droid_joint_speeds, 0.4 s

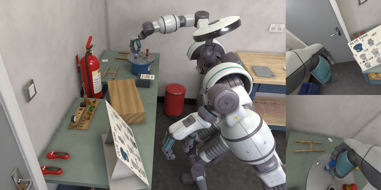R joints 82 110 -57 118 65 -65 69, 512 -696 222, 0 0 -100, 67 -74 0, 28, tips 22 33 154, 34 82 154, 9 82 155. L joints 6 68 73 127 79 -108 26, 417 593 383, 0 0 -100, -97 -26 0, 40, tips 21 -27 153, 30 -88 155, 6 -88 154. Torso joints 401. Base. Camera 605 1150 1006, -7 -83 -56, -100 7 3

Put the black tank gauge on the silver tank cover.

[0.00, 0.00, 0.01, 0.00, 0.00, 0.00, 0.00, 0.70, 0.000, -0.004, 0.000, 0.000, 0.005, 0.000, 0.000, 0.007, -0.002, 0.00, 0.00, 0.00, 0.00, 0.00, 0.00, 0.00, 0.66, 0.000, 0.000, 0.000, 0.000, 0.000, 0.000, 0.000, 0.000, 0.000, 0.000, 0.000, 0.000, 0.000]
